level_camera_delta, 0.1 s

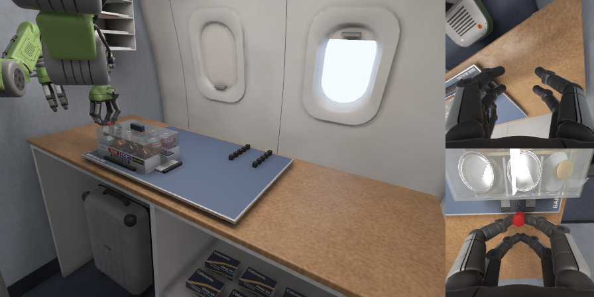R -442 317 977, 0 100 -1, -53 -1 -85, 14, tips 18 -16 146, 18 14 145, -18 6 146, -18 -4 146. L -629 263 1009, 15 99 8, -46 0 89, 49, tips 19 32 146, 18 -33 146, -18 -33 146, -18 33 146. Base. Camera 435, 2 38 93, 100 -5 0

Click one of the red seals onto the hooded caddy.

R500503501500500500486t500515494i500480492m500477488r500523486 L500500500500500500501t500500500i500500500m500500500r500500500 B500500500
